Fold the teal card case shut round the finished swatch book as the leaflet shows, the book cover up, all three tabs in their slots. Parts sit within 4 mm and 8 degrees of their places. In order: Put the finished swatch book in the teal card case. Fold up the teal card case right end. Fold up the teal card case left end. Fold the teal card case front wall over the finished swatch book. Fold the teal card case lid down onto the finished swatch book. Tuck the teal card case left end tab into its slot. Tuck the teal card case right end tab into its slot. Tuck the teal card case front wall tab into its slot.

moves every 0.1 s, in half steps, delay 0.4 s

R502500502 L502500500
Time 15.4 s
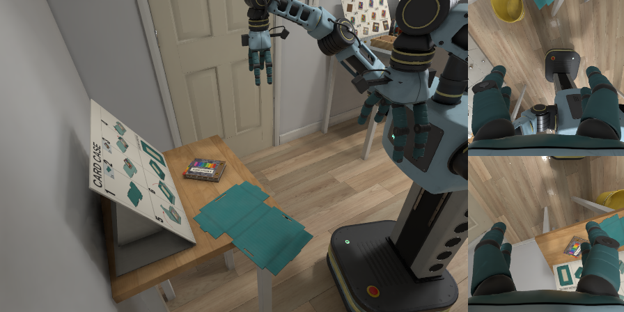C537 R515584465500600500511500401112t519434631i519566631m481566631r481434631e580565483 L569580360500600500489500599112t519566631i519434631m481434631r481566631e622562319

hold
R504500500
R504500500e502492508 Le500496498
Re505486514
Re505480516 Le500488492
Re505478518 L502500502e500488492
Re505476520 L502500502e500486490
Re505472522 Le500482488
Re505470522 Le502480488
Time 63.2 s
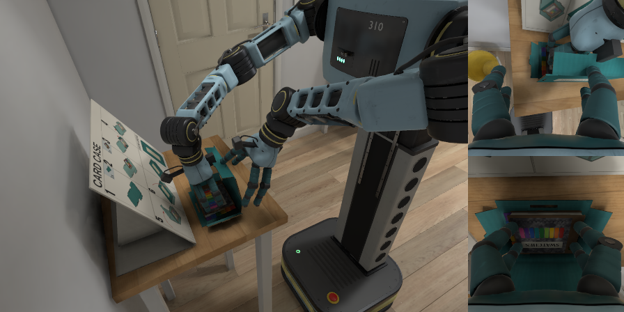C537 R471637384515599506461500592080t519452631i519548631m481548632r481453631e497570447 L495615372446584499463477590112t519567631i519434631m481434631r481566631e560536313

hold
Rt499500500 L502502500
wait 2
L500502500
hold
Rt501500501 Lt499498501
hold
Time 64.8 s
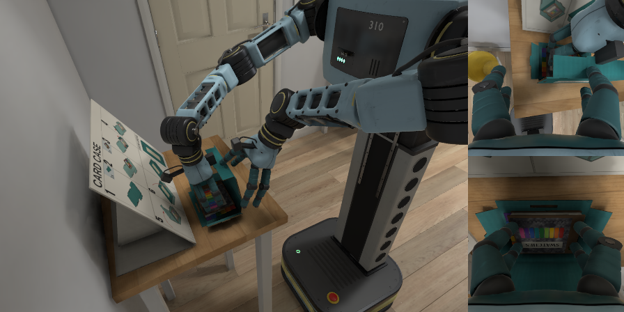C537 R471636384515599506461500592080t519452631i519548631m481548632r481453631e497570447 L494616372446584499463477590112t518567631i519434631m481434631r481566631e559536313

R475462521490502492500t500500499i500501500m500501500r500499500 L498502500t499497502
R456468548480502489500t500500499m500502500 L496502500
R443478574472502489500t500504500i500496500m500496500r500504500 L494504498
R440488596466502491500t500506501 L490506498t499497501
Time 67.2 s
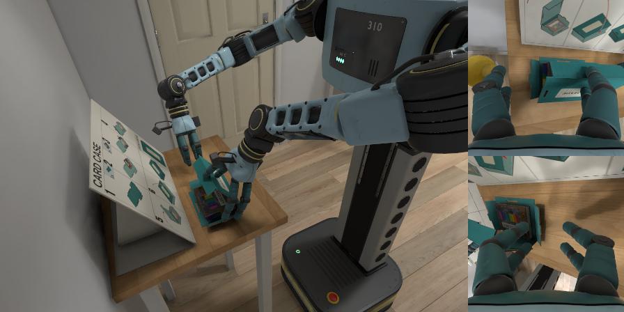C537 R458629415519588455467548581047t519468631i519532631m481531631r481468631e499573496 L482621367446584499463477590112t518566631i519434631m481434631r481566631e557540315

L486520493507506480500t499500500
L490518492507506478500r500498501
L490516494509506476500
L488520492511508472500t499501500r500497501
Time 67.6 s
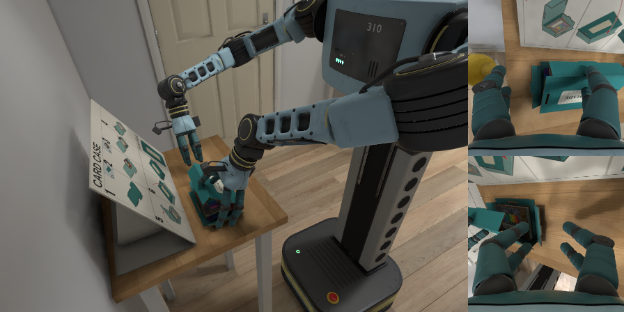C537 R458629415519588455467548581047t519468631i519532631m481531631r481468631e499574496 L479626366451587501463478590112t519565631i519434631m481434631r481567631e554541317

L486524491513508467500
L488526492513508469500r500496501
L492522494511506476500
L498516498505504486500t500501499
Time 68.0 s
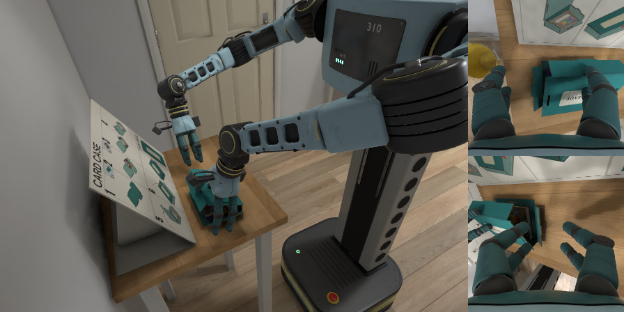C537 R458629415519588455467548581047t519468631i519532631m481531631r481468631e499574496 L476629364465593508463478590112t518565631i519434631m481434631r481568631e552543320

L504512498502502494500r500496502
L504506500
Lr500496502
hold
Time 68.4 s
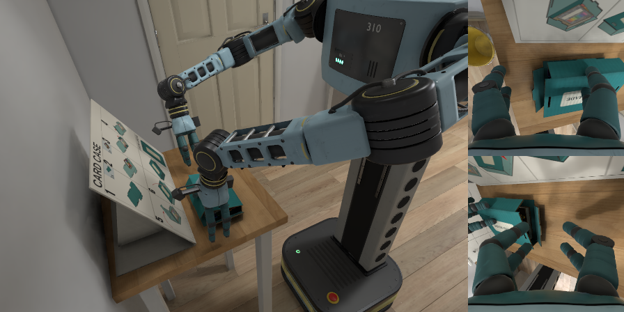C537 R458629415519588455467548581047t519468631i519532631m481531631r481468631e499574496 L474634363482597516463478590112t518566632i519434631m481434631r481567630e549550324

hold
R518502459494498498500
R533510427488496496500 L504498498
R533528427484496495500 L504490496504500502500
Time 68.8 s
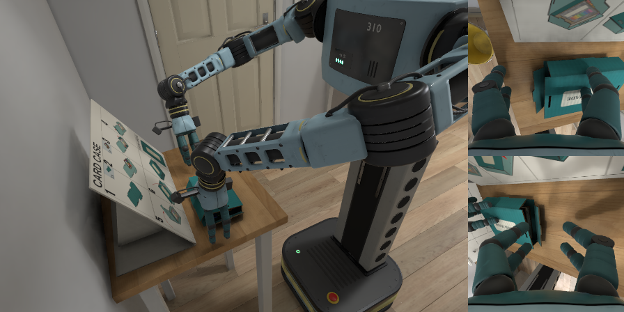C537 R458629415519587455467548581047t519468631i519532631m481531631r481468631e499574496 L474635363484597517463478590112t518566631i519434631m481434631r481566631e549552325

R520540455486498495500 L506482494506500502500t500497500i500502500m500502500r500496500
R509534482 L506482496510500504500t500493503i500509503m500510503r500491503
R506518496 L508490498510500502500t500483504i500524505m500524505r500477505
L510496500510500502500t500473504i500541504m500541503r500461503
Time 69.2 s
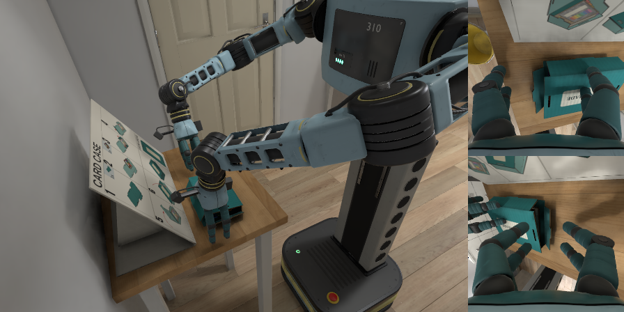C537 R461630407521585452466552578047t519468631i519532631m481531631r481468631e499575493 L474635364484597517463478590112t518566631i519434631m481434631r481565631e549552325

L510500498510500502500t500476502i500538501m500538501r500463501
L510500500510500502500t500507496i500488495m500488495r500513495
L510500498510500502500t500512496i500479495m500479495r500520495
L508500500510502502500t500504496i500486495m500485495r500515494
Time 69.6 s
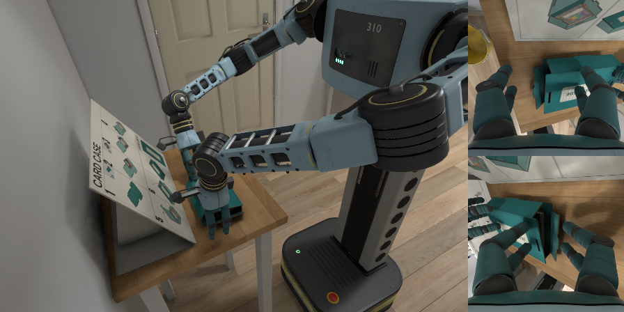C537 R462635403523582448467557575048t519468631i519532631m481531631r481468631e500579490 L475632363482596522463473589091t518555634i519448635m481448635r481552635e551551322

L508500498512500504500t500500498i500494497m500495497r500507496
L508500498512500504500t500501500i500496499m500498499r500504499
L510500500510500502500t500495500i500506500m500507500r500493500
Rt500500501 L510500500510500502500t500496500i500503500m500502500r500495500
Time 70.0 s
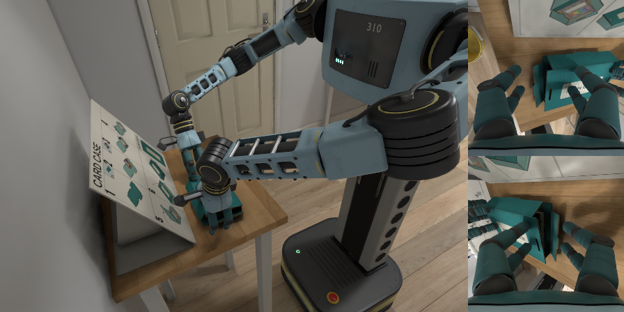C537 R462635403523582448467557575048t519468631i519532631m481531631r481468631e500579490 L476632363482594528464467587082t518551632i519452633m481453633r481548633e553553320

L510498500510500502500t500492500i500511500m500511500r500488500
L508500500510500502500t500497500i500503500m500502500r500496500
L508500498510502502500t500493500i500509500m500510500r500490500
L508500498512502502500t500484498i500521497m500522497r500478497
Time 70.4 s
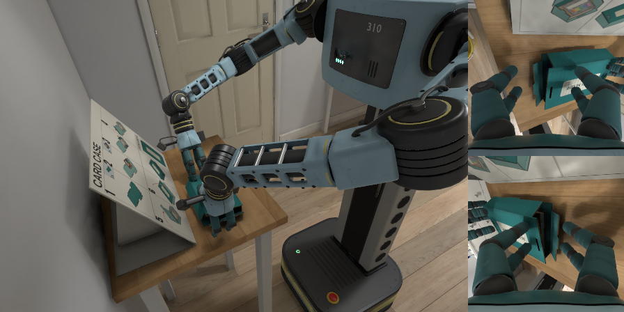C537 R462635403523582448467557575048t519468631i519532631m481531631r481468631e500579490 L477633363480592534464461585078t518547631i519453632m481455631r481548631e555555317

L510498498512500502500t500495500i500504500m500505500r500495500
L510500500510500502500t500497500i500504500m500503500r500497500
L510500500510500502500t500500501m500496501
L508500500510502504500
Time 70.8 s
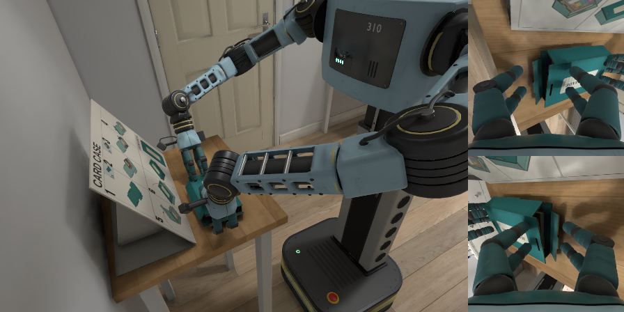C537 R462635404523582448467557575048t519468632i519532631m481531631r481468631e500579490 L478633363480589540465455582063t518540631i519461632m481462631r481538631e557556316

Rt500501499 L508500500510500504500
L506506500510500504500
L504510502510500504500
L502514504
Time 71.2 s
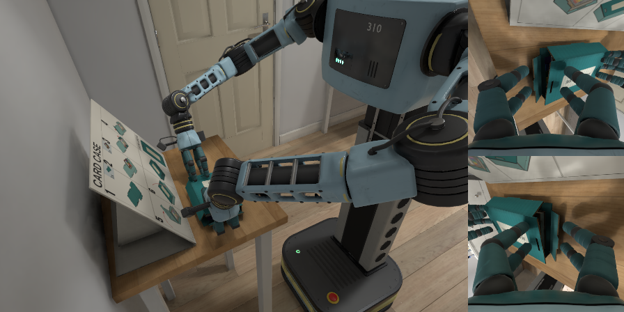C537 R462635403523582448467557575048t519468632i519532631m481531631r481468631e500579490 L480633363479586546466449579049t518533631i519468631m481469631r481532631e559558314

L500512506504500502500
R506500492 L498508512
R509500484 L495504518
R511500478 L493500522498500498500
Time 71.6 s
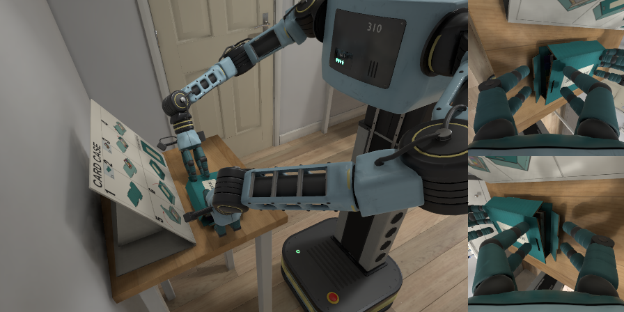C537 R462635403523582448467557575047t519468631i519532631m481531631r481468631e500579490 L480634363478583551467444576047t518532631i519468631m481468631r481532631e561561313

R513500477504500502500t500499500 L491500524496500498500
R511498478508500504500 L493498522492500496500
R511496480510502506500t499499501 L493498522490500496500
R509496482512500506500 L495496518488500494500
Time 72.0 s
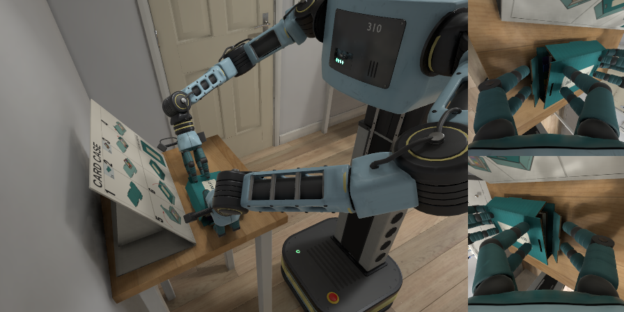C537 R463635402523582448467557575047t519469631i519532631m481532631r481468631e500579489 L479635365477582552467443575047t518532631i519468631m481468631r481532631e561563314

R509496486512500506500t500500501 L497496516488500494500
R508496490t501501500 L498498512
hold
Ri500499500
